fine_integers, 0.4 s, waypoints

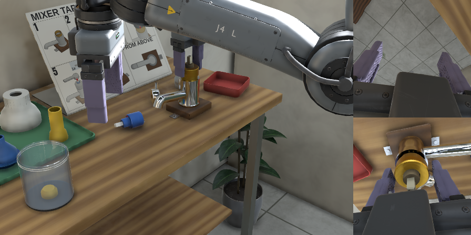R 344 -412 978, 0 0 -100, 57 82 0, 64. L 427 114 1134, 0 0 -100, 0 -100 0, 94. Base. Camera 238 740 1453, 11 -87 -48, -99 -12 0
34369,-41164,97787,9395,29939,-4,6351,42668,11413,113408,31416,1,7,9400,0,0,0

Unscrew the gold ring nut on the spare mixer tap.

34402,-41122,97812,15602,27229,-17,6351,42666,11394,113404,31416,0,5,9400,-25,17,-5
